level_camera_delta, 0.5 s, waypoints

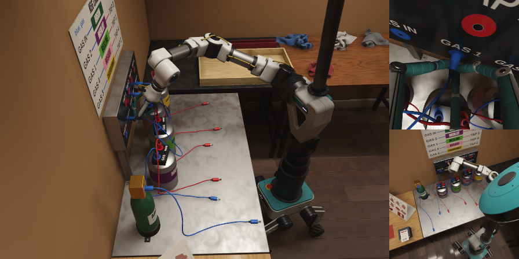R -289 887 977, -58 82 -2, 12 10 99, 10, tips 0 -14 198, 3 10 197, -8 8 197. Base. Camera 1181, -2 70 71, 100 2 0

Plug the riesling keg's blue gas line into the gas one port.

R509495500500500500505t500497501i502502501m498502501 B500500500
